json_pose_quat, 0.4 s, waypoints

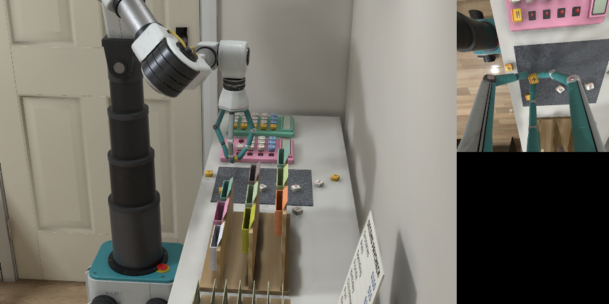R 327 -149 70, -1 0 -100, 83 -56 -1, 22, tips 0 -18 200, 15 8 199, -15 9 199. Base. Camera 465 -1842 853, -8 91 -41, 100 9 0
{"arm": {"position": [0.327, -0.149, 0.070], "rotation": [0.004, -0.883, -0.469, 0.005], "gripper": 0.022, "thumb": [0.000, -0.018, 0.200], "index": [0.015, 0.008, 0.199], "middle": [-0.015, 0.009, 0.199]}, "base": [0.000, 0.000, 0.000]}

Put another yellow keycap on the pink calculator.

{"arm": {"position": [0.332, -0.032, 0.066], "rotation": [0.002, -0.919, -0.394, -0.001], "gripper": 0.007, "thumb": [0.000, -0.015, 0.199], "index": [0.012, 0.007, 0.198], "middle": [-0.011, 0.006, 0.198]}}
